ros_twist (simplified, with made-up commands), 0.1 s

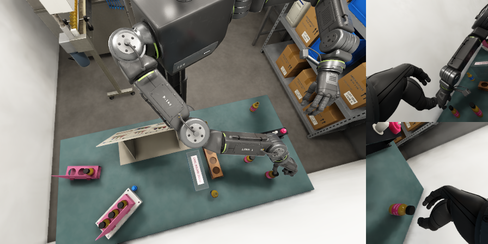R 646 93 124, 41 -27 -87, 54 84 -1, 27, tips 12 19 104, 20 59 105, 5 59 105, -8 34 55, -18 32 50. L 494 190 367, 25 -37 -89, -61 66 -44, 37, tips 13 -15 104, 20 -64 105, 5 -65 105, -8 -33 55, -18 -33 50. Base. Camera 476 -282 853, -32 20 -93, 56 83 -1

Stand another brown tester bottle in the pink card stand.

right_twist: {linear: {x: 0.002, y: 0.003, z: -0.010}, angular: {x: 0.00, y: 0.00, z: 0.00}}
right_gripper: {position: 0.027}
right_thumb: {thumb_x: 0.000, thumb_y: 0.000, thumb_z: 0.000}
right_index: {index_x: 0.000, index_y: 0.000, index_z: 0.000}
right_middle: {middle_x: 0.000, middle_y: 0.000, middle_z: 0.000}
right_ring: {ring_x: 0.000, ring_y: 0.000, ring_z: 0.000}
right_little: {little_x: 0.000, little_y: 0.000, little_z: 0.000}
left_twist: {linear: {x: 0.000, y: 0.000, z: 0.000}, angular: {x: 0.00, y: 0.00, z: 0.00}}
left_gripper: {position: 0.038}
left_thumb: {thumb_x: 0.000, thumb_y: 0.000, thumb_z: 0.000}
left_index: {index_x: 0.000, index_y: 0.000, index_z: 0.000}
left_middle: {middle_x: 0.000, middle_y: 0.000, middle_z: 0.000}
left_ring: {ring_x: 0.000, ring_y: 0.000, ring_z: 0.000}
left_little: {little_x: 0.000, little_y: 0.000, little_z: 0.000}
cmd_vel: {linear: {x: 0.000, y: 0.000}, angular: {z: 0.00}}
